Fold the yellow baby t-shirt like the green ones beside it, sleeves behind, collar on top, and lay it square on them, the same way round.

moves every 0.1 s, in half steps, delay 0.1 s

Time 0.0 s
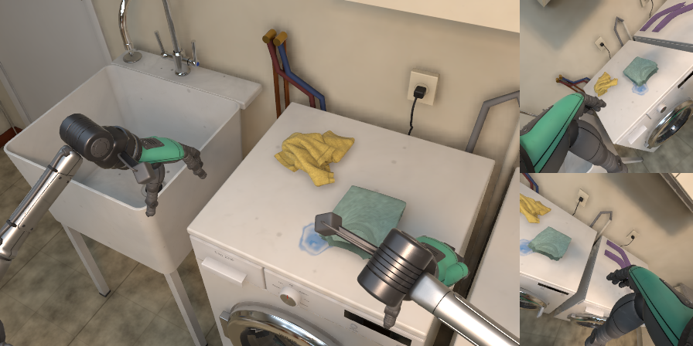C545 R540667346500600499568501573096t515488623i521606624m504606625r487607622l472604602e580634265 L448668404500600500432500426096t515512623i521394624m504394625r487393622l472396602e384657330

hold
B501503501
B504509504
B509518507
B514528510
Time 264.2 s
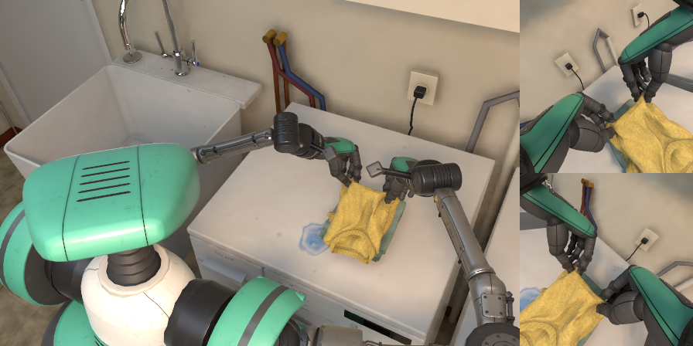C545 R551714432478597509513494599001t517537625i522554627m502553627r487547622l472548610e562670319 L531714445519597486423507437000t518456623i528444626m505446625r487451622l473450609e423697445

hold
hold
hold
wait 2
R503506507 L502506506
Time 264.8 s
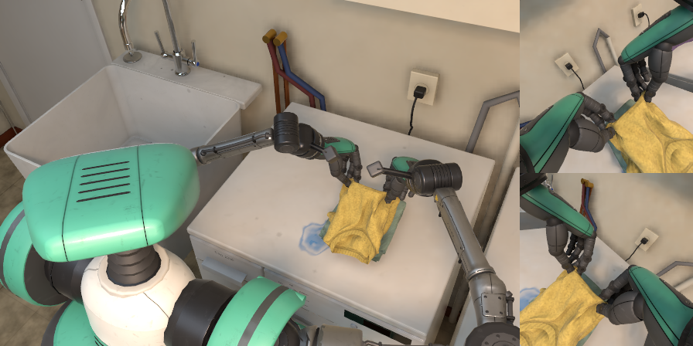C545 R551713432478597509513494599001t517537625i522554627m502553627r488547622l472548610e562670319 L531713445520597487423507437000t518456623i528444626m505446625r487451622l473450609e423697445

R508514514 L507512512501500497500
R508516516 L511516517
R510516515 L509514518
R508514514 L508514514
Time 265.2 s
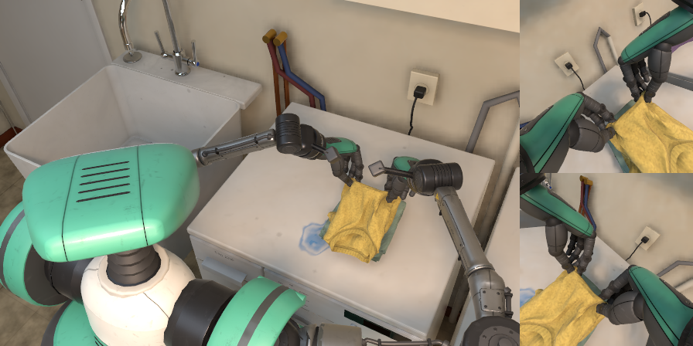C545 R553716435478597509513494599001t517537625i522554627m502553627r488547622l472548610e563671321 L533716448520597487423508437000t518456623i528444626m505446625r487451622l473450609e423698445

R508514514 L507514512
R508514514 L508514514
R510514513 L510512513
R509514512 L508514514
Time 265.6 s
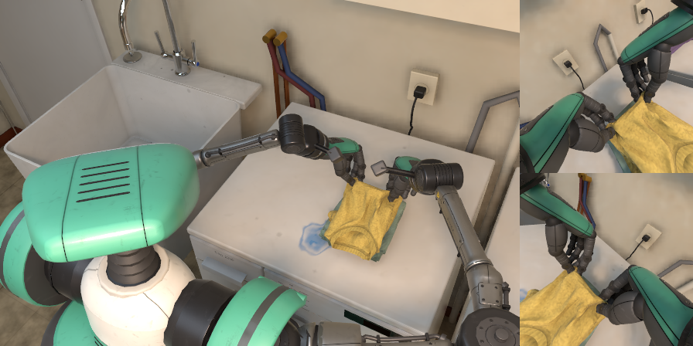C545 R554719438478597509512494599001t517537625i522554627m502553627r488547622l472548610e563672325 L535719451520597487423508437000t518456623i528444626m505446625r487451622l473450609e424698444

R506514510 L507512512
R504512511 L506512510
R506512510 L506512510e501496502
R508512510 L506512510
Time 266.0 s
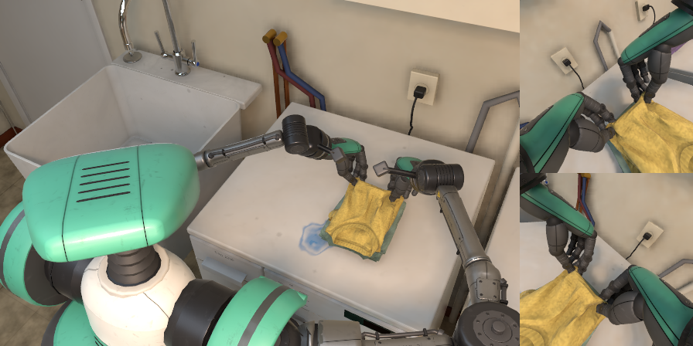C545 R556722440478597509513494599001t517537625i522554627m502553627r487547622l472548610e563673327 L536722454520597487423508437000t518456623i528444626m505446625r487451622l473450609e425699444

R506512510 L504512511
R506512510 L506512510
R505512509 L506512510
R505510509 L505512509
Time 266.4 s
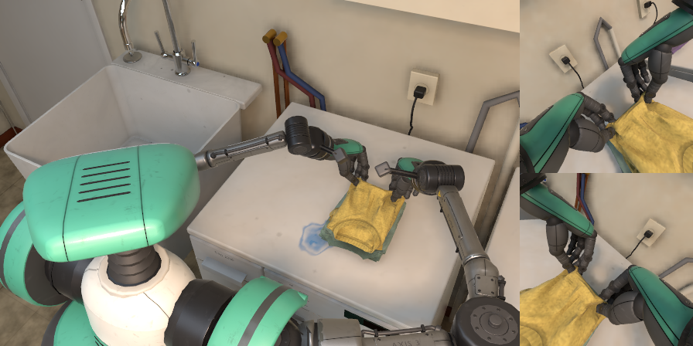C545 R557726443478597509513494599001t517537625i522554627m502553627r488547622l472548610e563674330 L538725456520597487423508437000t518456623i528444626m505446625r487451622l473450609e425699443

R505510509 L505512507
R505512509 L503510507
R505510507 L503510507
R501506504
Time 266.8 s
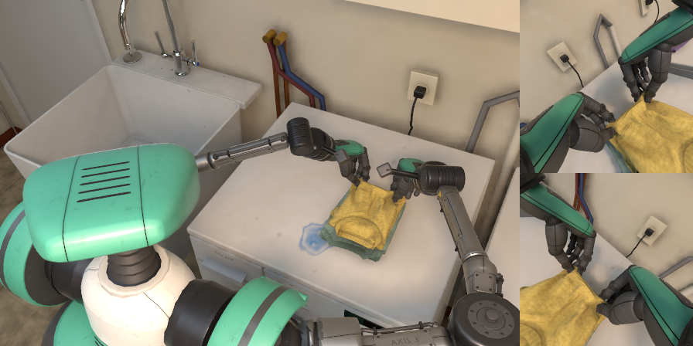C545 R558728445478597509513494599001t517537625i522554627m502553627r487547622l472548610e563675332 L539728458520597487423508437000t518456623i528444626m505446625r487451622l473450609e426699443

R501500502
L500498500
R500498500
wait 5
R500502500502504499500 L501502502
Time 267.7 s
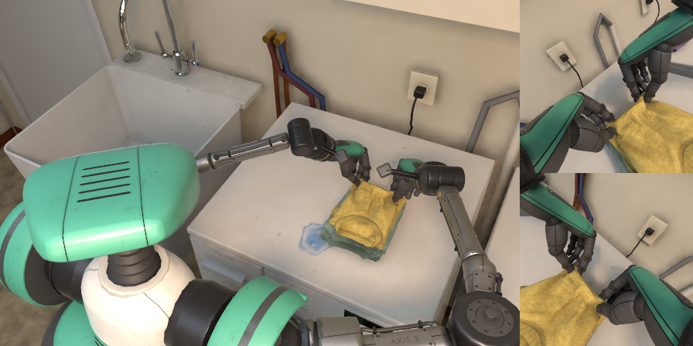C545 R558728445478597509513494599001t517537625i522554627m502553627r488547622l472548610e563675333 L539728458521597487423508437000t518456623i528444626m505446625r487451622l473450609e426699443

R501504502502508499500 L501504502502500499500
R501504502502508499500 L501506502
R501504502502508499500 L501506504
R503506501501508497500 L501506504502500499500
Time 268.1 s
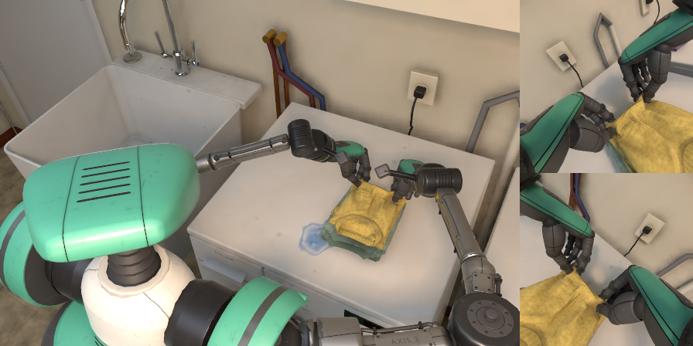C545 R559729445479597511517493598001t517537625i522554627m502553627r487547622l472548610e563675332 L539729459521597488423509437000t518456623i528444626m505446625r487451622l473450609e426700443

R503506501501506497500e500492500 L501504502
R500502500500504500500
hold
R500500500 L500502500
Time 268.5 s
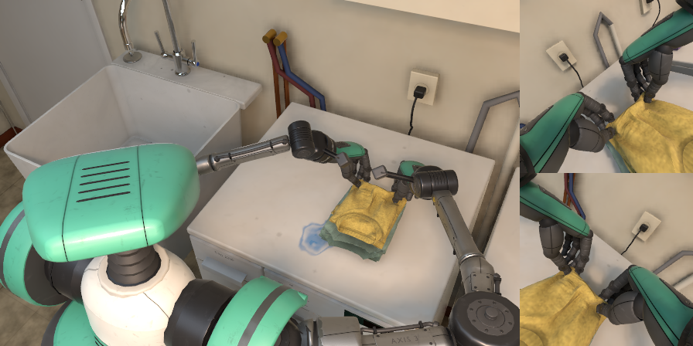C545 R559730446480597512521492597001t516537625i522554627m502553627r487547622l472548610e563674332 L539730459521597489423509437000t518456623i528444626m505446625r487451622l473450609e426700442

hold
hold
R501500502t503534484i497478491m503488494r500501500l500502500 L501498502t501476488i492517492m500508496l500499500
R501498504500502500500t501523492i498487495m503492496r500502500l500503500 L503498503t499488495i493511495m500504498r500497500l500497500
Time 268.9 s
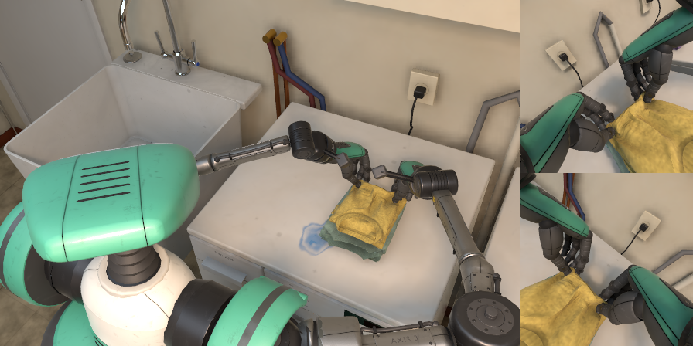C545 R559730446480597512521492597001t516537625i522554627m502553627r487547622l472548610e563674332 L540730459521597489423509437000t518456623i527444626m505446625r487451622l473450609e426700442

R500498506500504500500t499505498i499501499m502501498r500510501l500506500 L504498505t498504501i495501499m499497500r501493500l499492500
R502498506500504500500t498500499i499503499m500503498r500508500l500508500 L504498505t499507502i498501499m500498501r500493500l500493500
R502500506500504500500t498502498i500504499m500502498r500507500l501505499 L504498505t499511502i498498499m500494501r500493499l500494500
R501498504500504500500t499500498i500505497m500503498r500504499l500505500 Lt499508501i499499499m500498500r500496500l500496500
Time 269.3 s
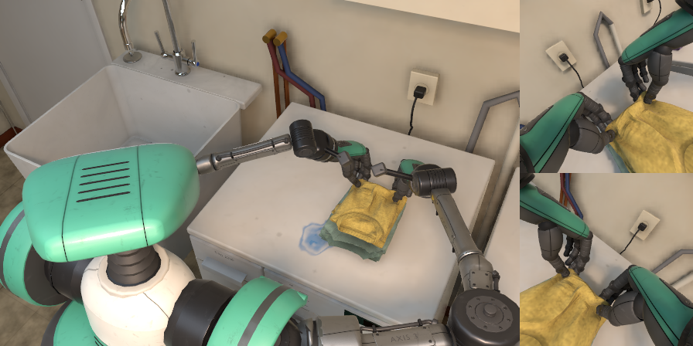C545 R560730447480597513524492597006t515536625i521556626m504556626r487556622l473556609e563674333 L541730460521597489423509437005t515463624i521442626m504443626r487444622l473442609e428699442

R501498504500504500500i500505497m500503499r500504499l500505500 L503498501t499510500i499495499m500495499r500493500l500494500
R501498504t499498499i500506498m500504499r500504500l500505500 L503498501t500502500i500498500m500499500r500497500l500497500
R501498502500504500500t499494499i500506500m500506500r500506500l500507500 L501498502t500503500i500495500m500495500r500494500l500494500
Rt500495500i500502502m500504501r500504500l500505500 L501498502t500499500i500499500m500498500r500498500l500498500
